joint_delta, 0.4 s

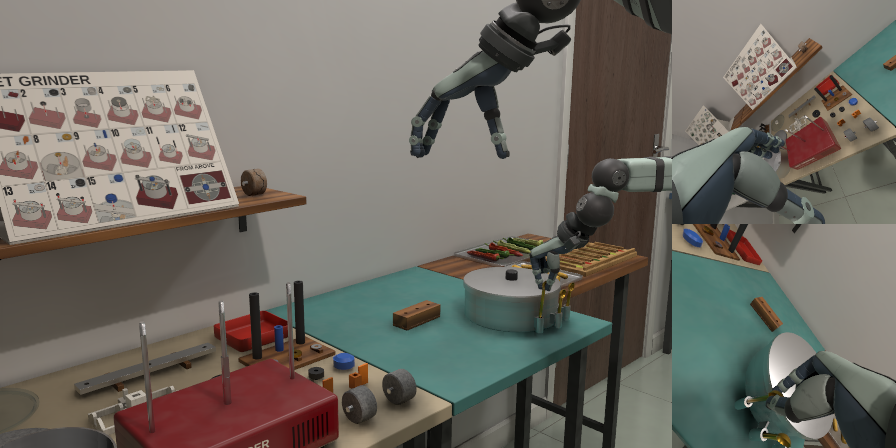R joints 121 91 58 127 66 31 -42, 407 -403 119, -1 0 -100, 95 -32 -1, 0, tips 13 30 105, 14 45 106, 5 38 54, -9 36 48. L joints 169 40 64 107 84 -31 -29, 402 210 480, 0 0 -100, -100 0 0, 81, tips 13 10 103, 18 -89 104, 3 -89 105, -11 -90 102. Torso joints 738. Base. Camera 160 973 573, 47 -85 -23, -88 -48 -2

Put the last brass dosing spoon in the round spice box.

R494500493496485506492501t501508497i501491497m500500500r500500500 B500500500
